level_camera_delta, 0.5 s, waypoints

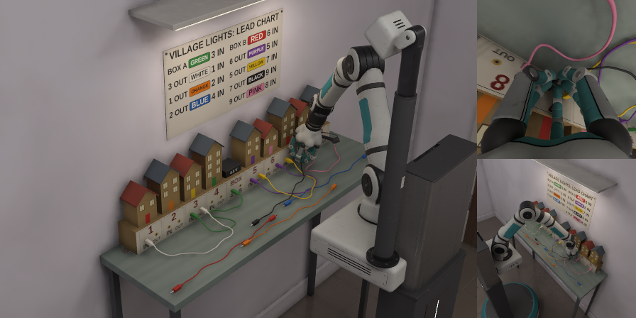R 245 1326 2304, -23 95 20, -86 -10 -51, 15, tips 0 -16 146, 16 -5 147, 9 13 147, -7 13 146, -14 -7 146. Base. Camera 2229, 1 50 86, 100 -1 0

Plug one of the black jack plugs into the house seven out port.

R502499499502500501513t500494501i504497498m504506500r480484493l493526492 B500500500
